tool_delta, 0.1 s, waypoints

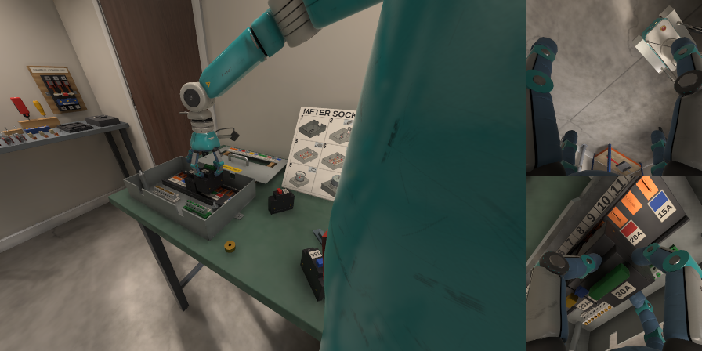R -172 264 492, -3 100 -1, -51 -3 -86, 40, tips 0 -25 121, 32 0 122, 0 29 122, -91 0 111. L -470 -81 -71, 0 100 0, 50 0 87, 126, tips 0 73 123, 73 0 123, 0 -73 123, -73 0 123. Base. Head -60 30. Camera 367, 0 50 87, 100 0 0

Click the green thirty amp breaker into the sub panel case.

R493498515500500500486t500537471i501500500m500449451r500500500 L500500500t500500500 E504500
